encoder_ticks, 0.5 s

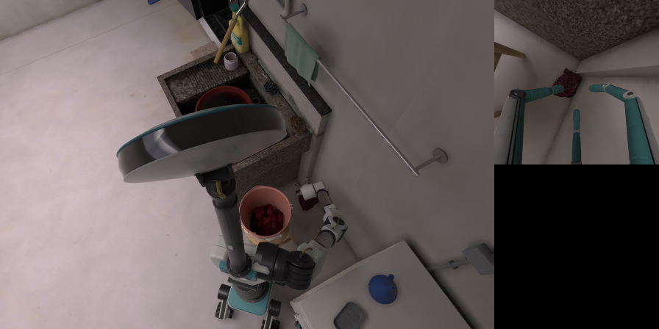R joints 51 25 -77 45 -131 33 -96, 669 -189 353, 40 3 -92, 59 -77 23, 60, tips 0 -36 199, 31 18 200, -31 18 200. Torso joints 229. Base. Camera -53 -150 2230, 39 19 -90, 27 -96 -9
2631,2334,1177,2560,555,2419,953,60,0,-36,199,31,18,200,-31,18,200,229,0,0,2048

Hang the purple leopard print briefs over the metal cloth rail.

2665,2355,1163,2608,513,2419,1013,60,0,-37,199,32,18,199,-32,18,199,176,0,0,2048
